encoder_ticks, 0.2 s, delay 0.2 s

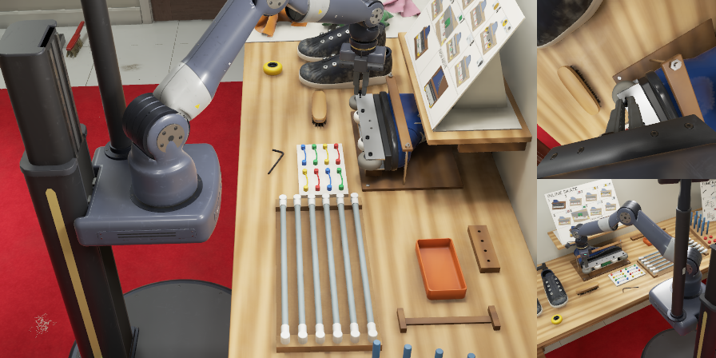R joints -37 58 53 1 69 -39, 532 362 105, -1 0 -100, 97 -23 -1, 9. Torso joints 464. Base. Camera 326 -1271 1144, -2 78 -63, 100 0 -4
1624,2710,2654,2054,2834,1600,9,464,0,0,2048

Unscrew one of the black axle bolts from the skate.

1608,2626,2781,2055,2790,1802,0,464,0,0,2048
